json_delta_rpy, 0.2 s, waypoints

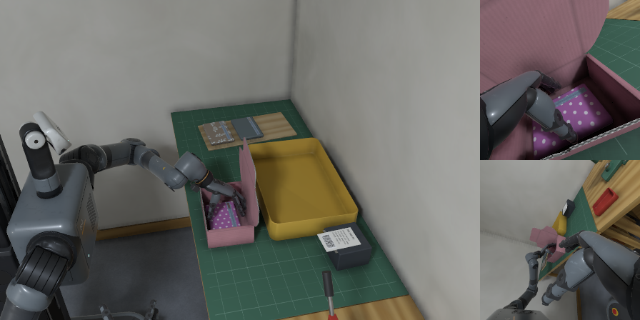R 266 -305 936, -10 98 16, 95 15 -29, 96, tips 17 -13 122, 29 106 123, 6 107 125, -18 107 121. L 541 148 800, 3 -21 -98, -99 -10 -1, 96, tips 17 11 123, 29 -102 125, 6 -105 124, -18 -105 121. Base. Camera 461 -1048 1912, 9 80 -59, 99 -11 0

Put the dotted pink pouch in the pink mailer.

{"right": {"thumb": {"thumb_x": 0.0, "thumb_y": 0.1, "thumb_z": 0.0}, "index": {"index_x": 0.0, "index_y": -0.1, "index_z": 0.0}, "middle": {"middle_x": 0.0, "middle_y": -0.1, "middle_z": 0.0}, "ring": {"ring_x": 0.0, "ring_y": -0.1, "ring_z": 0.0}}, "left": {"position": {"x": 0.1, "y": 0.0, "z": 0.0}, "thumb": {"thumb_x": 0.1, "thumb_y": 0.3, "thumb_z": 0.2}, "index": {"index_x": 0.2, "index_y": -2.3, "index_z": -0.2}, "middle": {"middle_x": 0.0, "middle_y": -2.0, "middle_z": -0.5}, "ring": {"ring_x": -0.3, "ring_y": 0.0, "ring_z": -0.1}}, "base": {"forward": 0.1, "left": 0.0, "turn_left": 0.0}}
